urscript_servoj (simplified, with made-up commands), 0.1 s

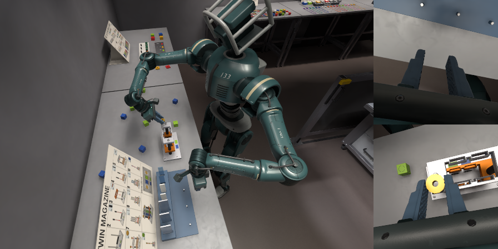R joints 85 32 -94 87 -60 93 -105, 396 -102 183, -54 20 -82, 35 94 0, 25. L joints 72 65 -79 110 81 -88 -155, 421 303 147, 0 0 -100, -34 -94 0, 32. Torso joints 499. Base. Camera 626 581 919, -34 -58 -74, -86 51 -1
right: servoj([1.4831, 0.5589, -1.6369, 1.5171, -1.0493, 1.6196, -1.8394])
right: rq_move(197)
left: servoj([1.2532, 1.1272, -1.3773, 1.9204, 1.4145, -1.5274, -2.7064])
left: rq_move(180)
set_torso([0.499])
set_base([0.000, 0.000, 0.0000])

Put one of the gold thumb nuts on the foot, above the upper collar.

right: servoj([1.4795, 0.5745, -1.6468, 1.5639, -1.0447, 1.5862, -1.8154])
right: rq_move(216)
left: servoj([1.2514, 1.1266, -1.3784, 1.9190, 1.4129, -1.5251, -2.7069])
set_torso([0.501])
set_base([0.000, 0.000, -0.0002])
